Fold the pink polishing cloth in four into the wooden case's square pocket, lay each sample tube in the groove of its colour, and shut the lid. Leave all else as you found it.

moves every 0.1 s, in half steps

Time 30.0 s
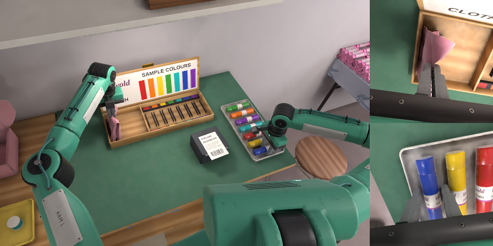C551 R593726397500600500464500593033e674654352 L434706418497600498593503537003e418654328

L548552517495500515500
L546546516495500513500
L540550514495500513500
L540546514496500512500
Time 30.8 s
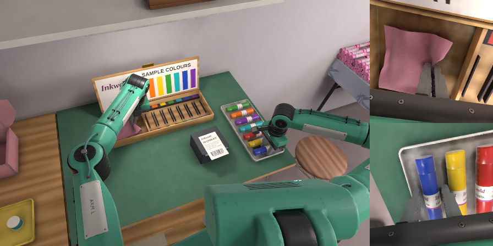C551 R593726397500600500464500593033e674654352 L452725425481598493591520537003e439663338

hold
L498498496
hold
R499498498500500500467 L498498496500500500515
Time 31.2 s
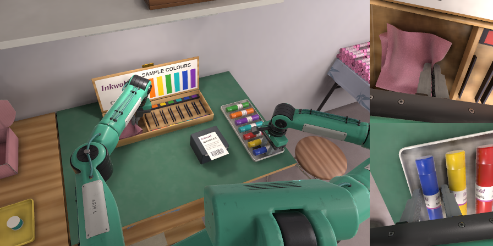C551 R593726397500600500464500593033e674654352 L452725426481598494591520537003e440663338

hold
hold
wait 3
R498494496 L501494497
R499472498502502499500 L506472498
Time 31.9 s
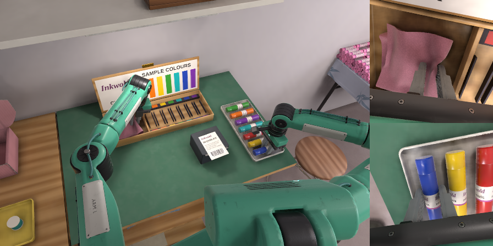C551 R593726397500600499464500593025e674654352 L452725426481598493591520537018e440663339

R496448500502506499500 L510444498
R479426511500524500500 L512416493e499454503
R457422527500542500500 L512406482
R426448546500554500500 L499418451501500497500
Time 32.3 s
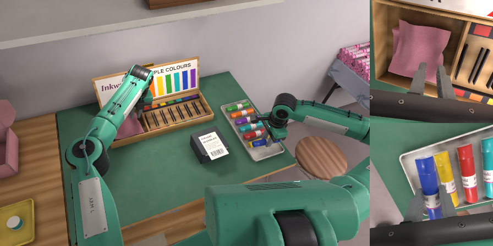C551 R589713400500600500479500598025e671655356 L455710424480598494591521537018e438655338

R403478560500558500500e419516603 L486440415501500493500
R392494564499558498500e409520603 L474462390501500491500
R393494566502558499500e401516595 L472474380502500490500
R396500563502558499500 L472480375502500490500e394504416
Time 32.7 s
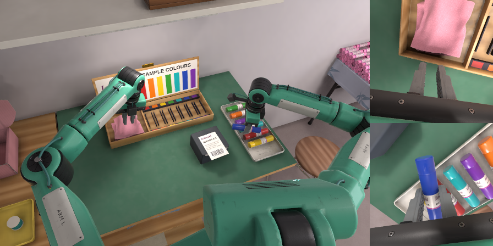C551 R568711413500600499521501598025e654659376 L451701405485599496592515537018e414652325

R395500565503558501500 L469482374500500489500
R395498565503558501500 L471480378500500489500
R395500565502558499500 L471482378501500491500
R395498565502558499500 L471480378501500491500
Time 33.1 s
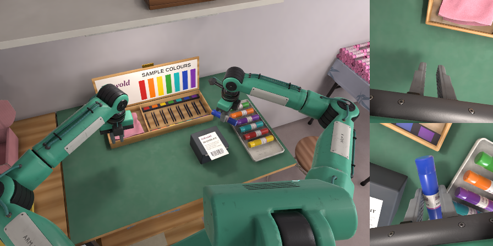C551 R546710427500600499559500581025e632661391 L445697380491600498593509537018e395654305

R393500566503558501500 L469482374500500489500e435504397
R397506565503558501500 L470484376500500489500e443500394
R405512559503554501500 L471482384501500491500
R425520549502544499500 L478486405501500493500
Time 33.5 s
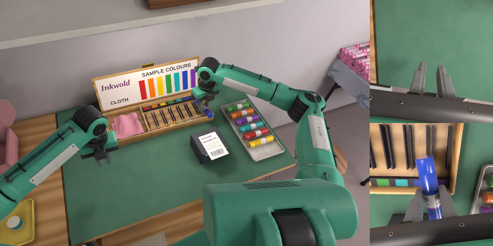C551 R525712440500600499587500550025e608662399 L438693355498600500593502537018e383654283

R449520534503532501500 L486490434500500494500
R476514516501516502500 L495494467
R496506506 L499498487
hold
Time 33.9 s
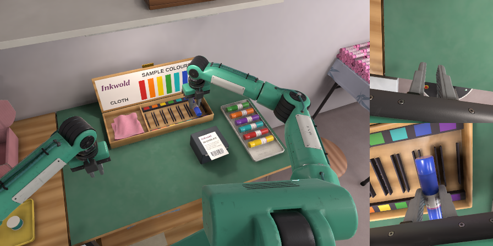C551 R517714445500600500593500537025e600664400 L436692346500600500593500536018e380654274

hold
hold
hold
L502498499
R504500498 L504496500
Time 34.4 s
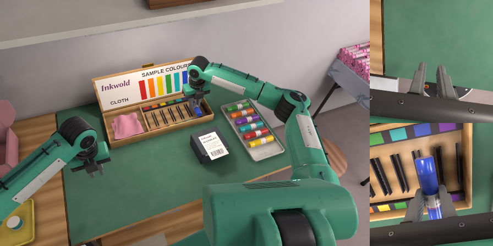C551 R518715445500600500593500537025e600664400 L436692346500600499593500537018e380654274

hold
L502498499
hold
hold
R495508515502502499500
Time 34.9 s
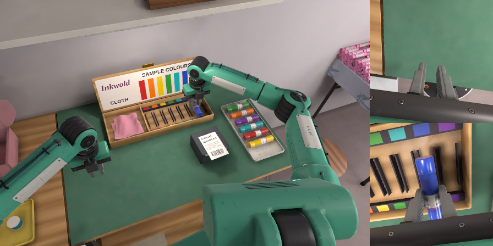C551 R518715445500600500593500537025e600664400 L436692347500600499593500537018e380654275

R490518528
R490530528
R493534520
R498532510
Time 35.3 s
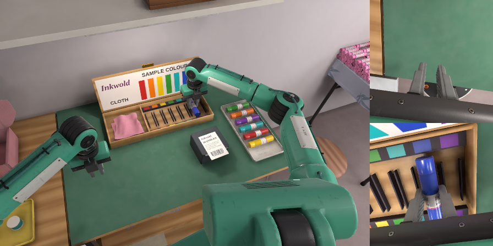C551 R516722451501600500593500536025e595666400 L436692347500600499593500537018e380654275

R501526502
R501514497
R501504497500502500500
R502500499500502500500
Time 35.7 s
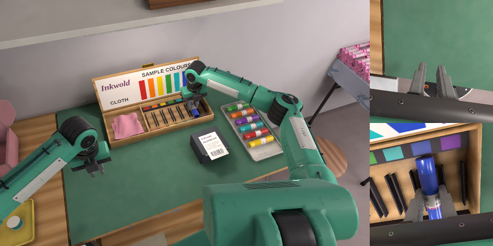C551 R516724451500600500593500536025e595668400 L436692347500600499593500537018e380654275

hold
R502500499500500500510
R502500499500500500505
hold
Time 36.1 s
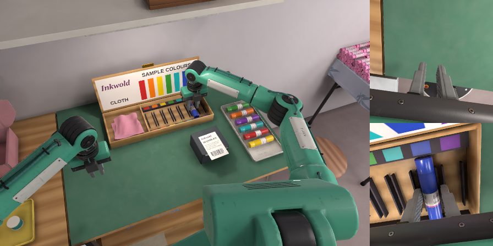C551 R516724451500600500593500536030e595668400 L436692347500600499593500537018e380654275

hold
hold
hold
R499496498
R499474498
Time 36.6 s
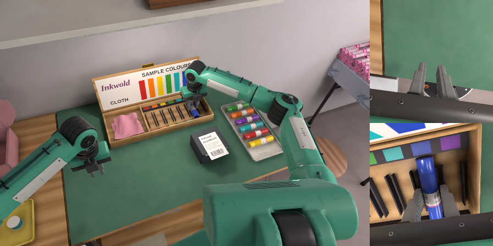C551 R516724451500600500593500536030e595668400 L436692347500600499593500537018e380654275

R505448496500498500500
R530430483500486500500
R557434465500472500500e564470497
R582456453500456500500e594480487
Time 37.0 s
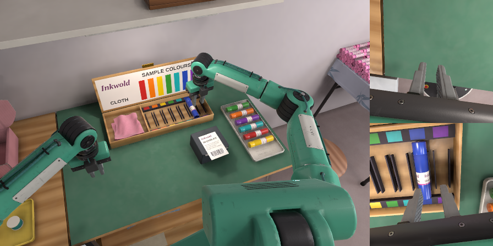C551 R523711447500600501588499548030e602663400 L436692347501600499593500536018e380654275

R598484444500446500500e607494477
R605496439498440501500e611498469
R606500437498438501500e606496464
R602500438497438499500 Le502496504
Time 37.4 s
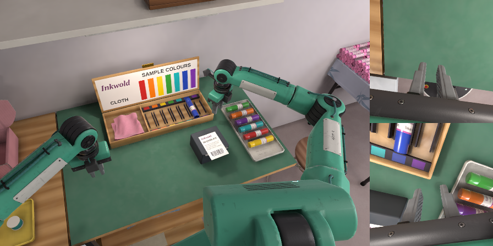C551 R544711435500600501560499580030e626661394 L436692347501600499593500537018e380654275

R604498437499438498500
R606496437500436500500
R604500437498438501500
R604500437497438499500
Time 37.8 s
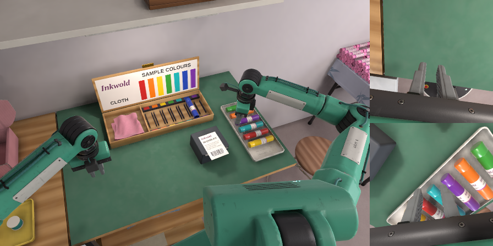C551 R566710422499600501520499598030e647659381 L437692347500600499593500537018e380654275

R602500438497438499500
R602508438500438500500
R597518442500442500500
R578528454500450500500
